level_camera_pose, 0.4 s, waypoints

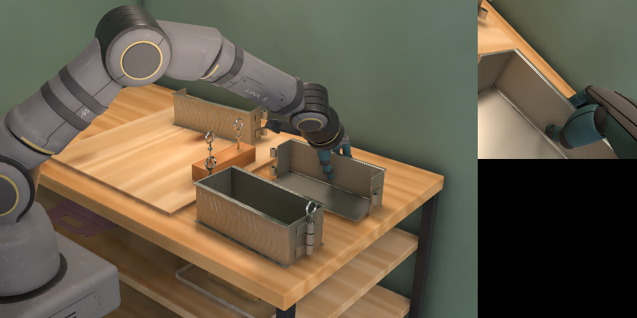R 170 566 1124, 2 99 11, 63 -10 77, 0, tips 14 38 102, 19 51 106, 3 51 105. Base. Camera 600, 0 43 90, 100 0 0
R543641531502599511563490577000t500500500i500500500m500500500 B500500500

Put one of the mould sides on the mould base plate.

R543642532502599511563490577023t500484502i500510500m500512500
